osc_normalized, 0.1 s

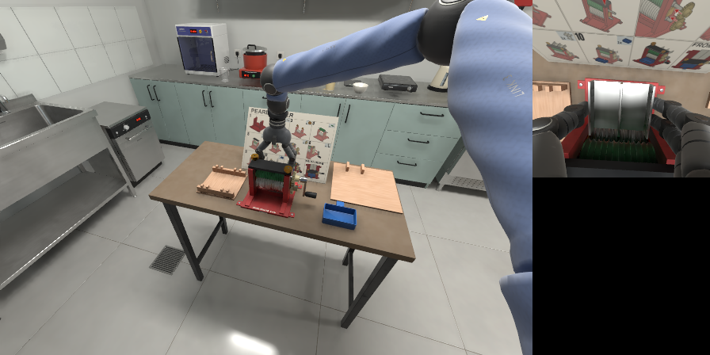R 882 -14 120, 0 0 -100, -25 -97 0, 94, tips 0 -61 177, 15 56 178, -15 56 178. Base. Head 2 39. Camera 144 0 649, 77 3 -63, 4 -100 0

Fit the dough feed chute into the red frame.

[0.000, 0.000, -0.003, 0.000, 0.000, 0.000, -0.06, 0.000, -0.044, 0.000, 0.000, 0.038, 0.000, 0.000, 0.035, 0.000, 0.000, 0.000, 0.000, 0.000, 0.000]
